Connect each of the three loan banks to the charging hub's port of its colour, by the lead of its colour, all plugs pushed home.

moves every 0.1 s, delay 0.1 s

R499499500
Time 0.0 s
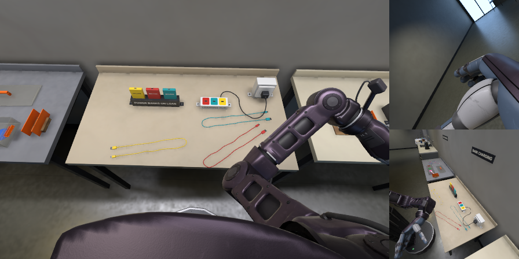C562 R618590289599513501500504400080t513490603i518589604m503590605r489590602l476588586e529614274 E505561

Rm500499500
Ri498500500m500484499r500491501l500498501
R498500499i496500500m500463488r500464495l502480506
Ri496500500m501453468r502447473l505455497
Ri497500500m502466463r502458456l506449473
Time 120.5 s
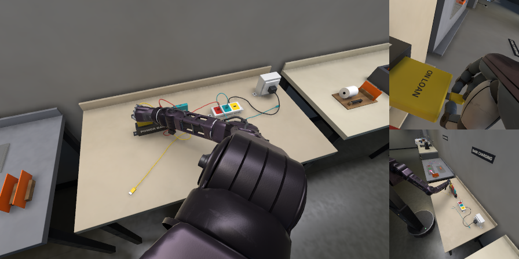C553 R441646384461539583408491461005t515527591i515553591m505537561r491535552l482534547e529605320 E439553

R499493500503498499500t500500499l500500501
R499494500503498499500i500499500r500500502l500500501
R499495500t500501500
R500496500502499499500l501500501
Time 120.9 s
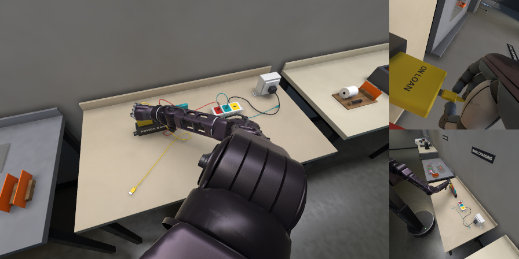C553 R441643385459536584409494458006t515526590i515553592m505537563r491534554l481533549e530604322 E439553

R500498500
R500499499500500500500
R499500499r500499500
hold
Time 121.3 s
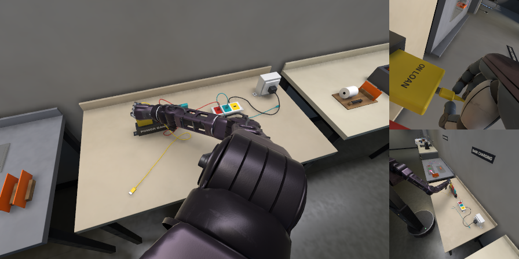C553 R441643385459536584410495458005t515527591i515552591m505537563r491534555l482533549e531603322 E439553

hold
R500499499
R500498498
R500497498
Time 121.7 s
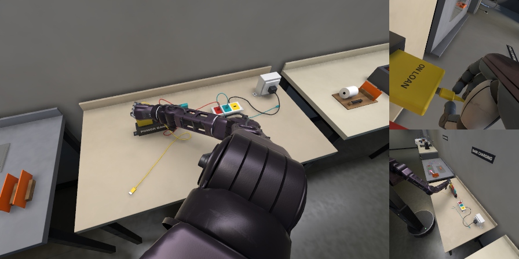C553 R441643385459536584410495458005t515527591i515552591m505537563r491533555l482533549e531603322 E439553

R499496497
R499496497
R499497498
hold
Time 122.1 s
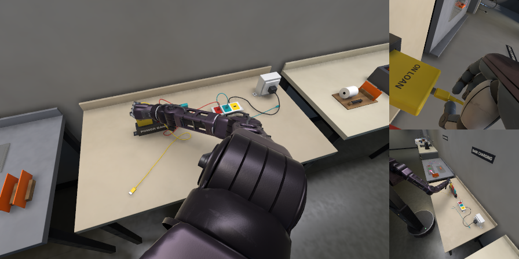C553 R441641384459536584410495458005t515527591i515552591m505537563r491533555l482533549e531603323 E439553

hold
Rt499504500i500495500
hold
Rt500504500i501495500
Rt500503500i500495500
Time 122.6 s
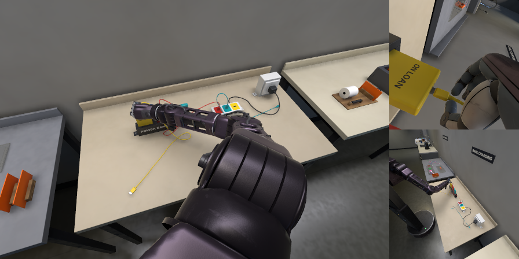C553 R441641384459536584410495458000t514530591i515548592m505537563r491533555l482533549e531602323 E439553

Rt500503500i500495500
Rt500503500i500495500
R500500499t500504500i501495499
Rt500505499i501495498
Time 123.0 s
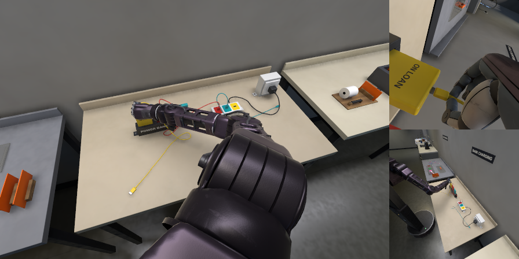C553 R441641384459536584410495458000t514532591i516544592m505537563r491533555l482533549e531602323 E439553

R500501499t500506499i501495498
R500503499t500502498i500498498
R500504500t501507496i501493496m500500499r500500499
R500505500t503511493i503489492m500500497r500500498l500500498
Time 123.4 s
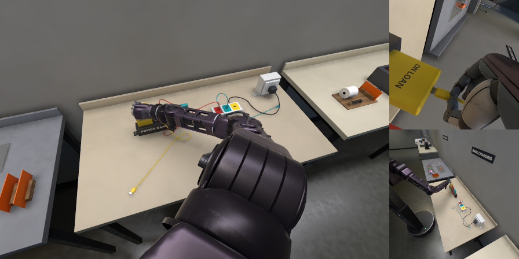C553 R441642384459536584410495458000t513534592i516543593m505537563r491533555l482533549e531603323 E439553

R500506500t504516490i503485489r500500497
R500507500t505516489i504485488m500500497
R500508500m500500497r500500498l501500498
R500508500t505515490r500500498
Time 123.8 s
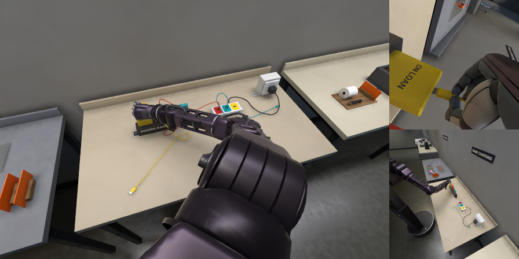C553 R441642385458535584410494458000t512536590i516542591m506537559r491533553l482533548e530604323 E439553

R501508501m500500497r500500498l501501498
Rr500500498l500500498
Rm500500497r500500498l500500498
Rr500501498l500500498
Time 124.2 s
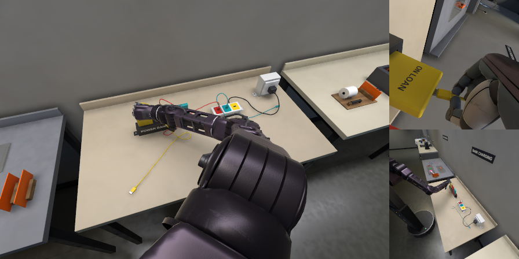C553 R441642385458535584410494458000t512536590i516542591m506537556r492533550l482534545e530604323 E439553

Rm500500498
Rm500501498r500501499l500501499
Rr500501499
R501508502
R501508503r500501499
R502508503
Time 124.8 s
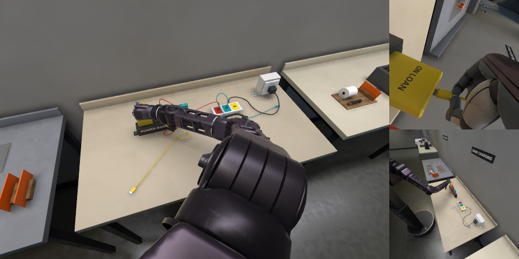C553 R441642386458535584410494458000t512536590i516542591m506538552r492535548l482535543e530604323 E439553

R502509503r500501499
R503509503
R502510502
R502510502
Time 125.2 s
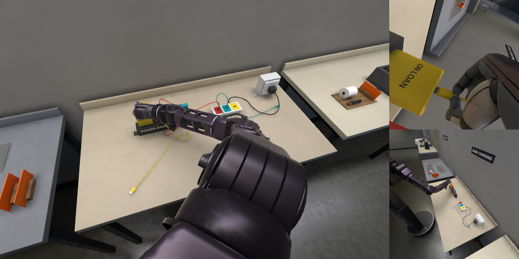C553 R441642386458535584410494458000t512536590i516542591m506538552r492536547l482535543e530604323 E439553

hold
R502510501
hold
hold
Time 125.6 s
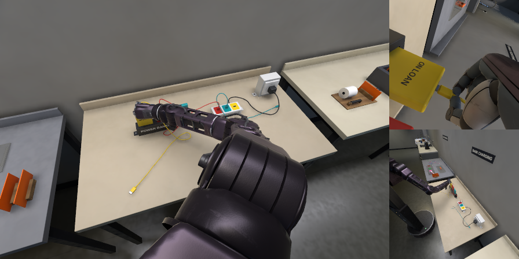C553 R441643387458535584410494458000t512536590i516542591m506538552r492536547l482535543e529604323 E439553

hold
hold
R501508499
R501508498
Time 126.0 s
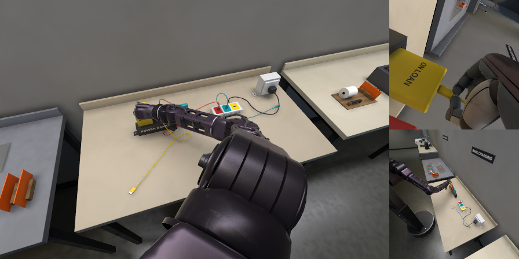C553 R442643386458535584410494458000t512536590i516542591m506538552r492536547l482535543e529604323 E439553

R501509498
R501510499
hold
R501511500
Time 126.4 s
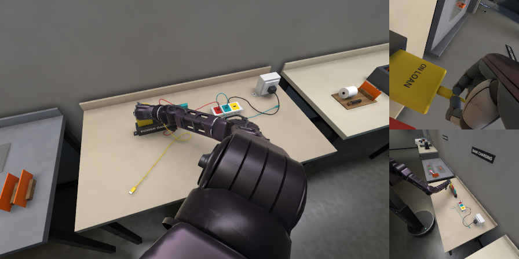C553 R442643386458535584410494458000t512536590i516542591m506538552r492536547l482535543e530605323 E439553

R501511500
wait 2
R500509500
R499506499t504508494i502492493m500500502r500499501l500500501
R498502498t503496499i500505499m500499506r500498505l500499503
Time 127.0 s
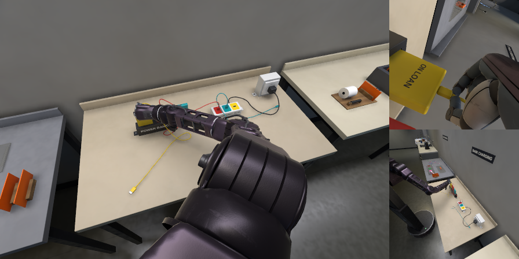C553 R442643386458535584410494458000t512536590i516542591m506538552r492536547l482535543e530605323 E439553

R497497497t502487501i498514501l500499504
R497495496t502485502i498515502
R498493496t501484502i498515502m500500502r500500502
R500491494t500488501i499505500m500500504r500500502l500500501
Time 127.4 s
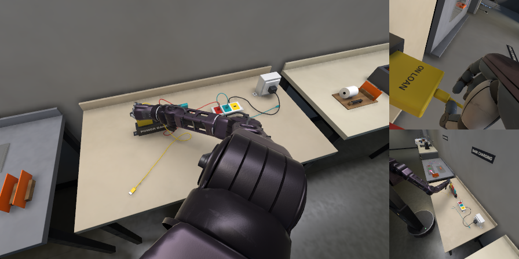C553 R441642384459536584410495458008t515526590i515556592m506537558r492534552l482534547e531603322 E439553

R504488491i500500499l500500501
R509483484i500498500r500500503l501499503
R511480476t499503499
R512478472t499505500l500500501
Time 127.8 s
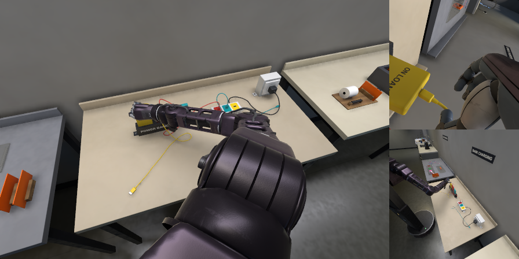C553 R444636378459536584409495458018t515517591i514558591m506537562r492534555l482533550e539598324 E439553

R512479473
R509484479
R506488485l501500501
hold
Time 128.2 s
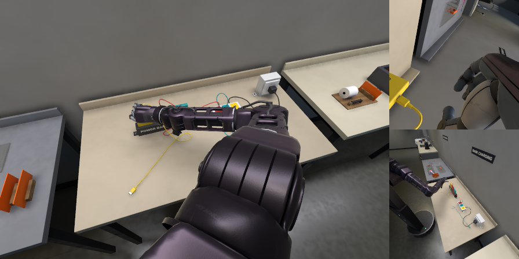C553 R448629370459536584410495458013t514521591i514557592m506537562r492534556l482533549e546593324 E439553

R500498497
hold
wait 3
R498505502t501504500i501496500
R496510506t501504498i501496498r500500499l500500499
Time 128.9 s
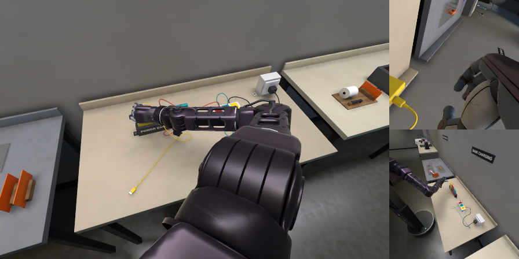C553 R448629369459536584410495458012t514522591i514557592m506537562r492534556l483533550e547592324 E439553

R494518510t500503500i500497500r499500500l500499500
R492524514t500504498i500495498m500500499r500500499l500500499
R491527516t500500501i500500501m499500500r500500501l500500501
R491526516t501504498i501495498m500500499r500500499l500500499
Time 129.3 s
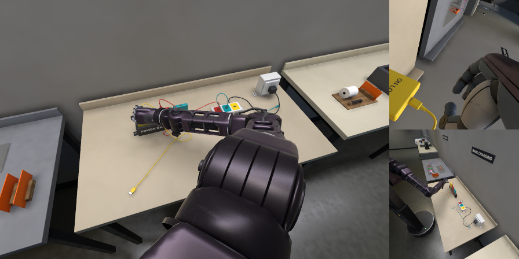C553 R445638375459536584410495458005t514527590i515552590m505537562r492534555l482533550e540600321 E439553

R492521515t500498501i500502501m500500501r500500501l500500501
R493516514
R495509513
R496503511
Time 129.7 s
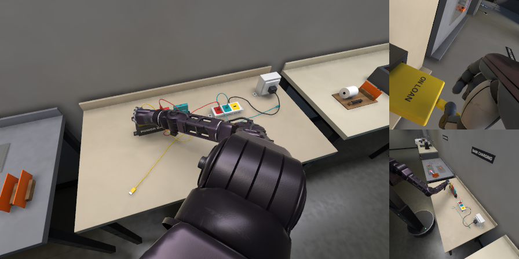C553 R443645381459536584410495458007t515525590i515553591m505537562r492534556l482533551e534605319 E439553

R497500509r500500499l500500499
R498500506
hold
hold
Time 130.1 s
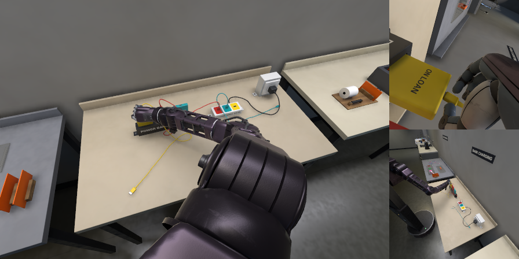C553 R442645384459536584410495458008t514525591i515554591m505537562r492534555l482533550e530605320 E439553

hold
Rt500505500i500495501
hold
Ri500495500
Rt500498500i500496500
Rt501500499i501497498
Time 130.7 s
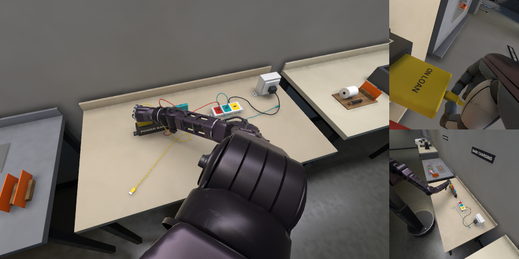C553 R442645384459536584410495458003t514528591i515550593m505537562r492534555l482533550e530605320 E439553

Rt501503497i501495497m500500498r500500498l500500498
Rt500507496i501494496m500500497l501500498
Rt500506497i501495497r500500497
Rt500507497i501494497m500500497l501500498
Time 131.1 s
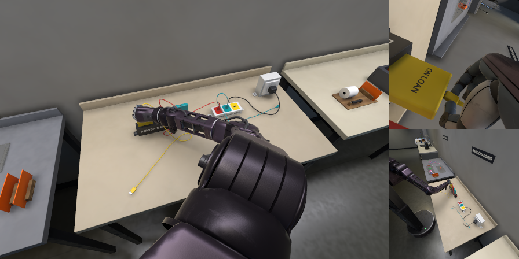C553 R442645384459536584410495458002t515528590i515548591m506537560r492534553l482533548e530605320 E439553

Rt500506498r500500498
Rm500500497r500500498l500500498
Rr500500498l500500498
hold
